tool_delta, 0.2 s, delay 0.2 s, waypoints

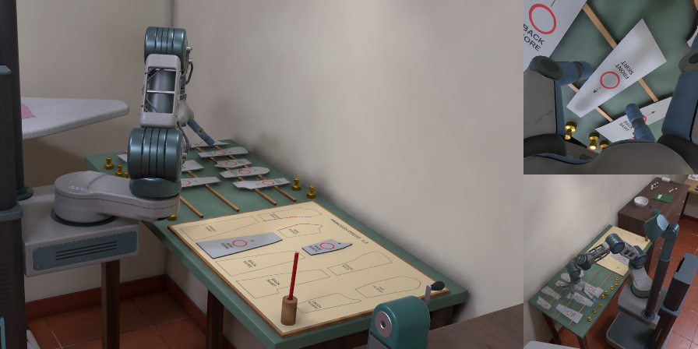R -200 724 2031, 0 100 0, 59 0 -81, 71, tips 0 -45 158, 124 0 138, 0 45 158, -124 0 138. Base. Camera 770, 2 35 93, 100 -7 0

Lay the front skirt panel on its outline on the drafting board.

R500500530500500501501i500500500m500500500r500500500 B500500500
